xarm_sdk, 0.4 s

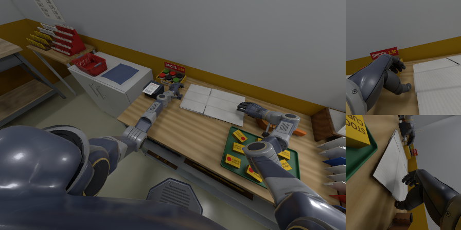R 689 -294 41, 62 8 -78, 18 95 24, 62, tips 15 8 125, 21 86 126, 4 85 125, -12 86 122, -28 88 110. L 760 152 45, 57 -40 -72, -81 -17 -56, 47, tips 15 -16 124, 21 -78 125, 4 -78 125, -12 -79 122, -27 -80 110. Base. Head 17 54. Camera 105 21 655, 56 17 -81, 30 -96 0
right.set_servo_cartesian([688.9, -294.3, 41.4, 162.7, 35.4, 158.8])
right.set_gripper_position(553)
right.move_thumb(15.0, 8.1, 124.6)
right.move_index(21.0, 85.6, 125.7)
right.move_middle(4.1, 85.5, 125.4)
right.move_ring(-12.4, 86.4, 121.7)
right.move_little(-27.5, 88.0, 109.6)
left.set_servo_cartesian([759.9, 152.5, 44.6, -142.2, -24.9, -96.3])
left.set_gripper_position(418)
left.move_thumb(15.3, -15.5, 124.3)
left.move_index(21.0, -77.6, 125.2)
left.move_middle(4.3, -78.0, 125.4)
left.move_ring(-12.4, -78.6, 121.9)
left.move_little(-27.1, -80.2, 109.5)
base.move(0.0, 0.0, 0.0)
head.move(17.2, 54.2)

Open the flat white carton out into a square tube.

right.set_servo_cartesian([689.9, -294.4, 24.7, 162.7, 35.5, 158.8])
right.set_gripper_position(554)
right.move_thumb(15.2, 7.6, 124.6)
right.move_index(21.0, 85.7, 125.7)
right.move_ring(-12.4, 85.6, 121.7)
right.move_little(-27.5, 87.9, 109.6)
left.set_servo_cartesian([757.4, 150.1, 25.2, -142.3, -24.9, -95.8])
left.set_gripper_position(419)
left.move_thumb(15.5, -15.5, 124.3)
left.move_index(21.0, -77.7, 125.2)
left.move_middle(4.3, -78.3, 125.4)
left.move_ring(-12.5, -78.4, 121.8)
left.move_little(-27.1, -80.0, 109.5)
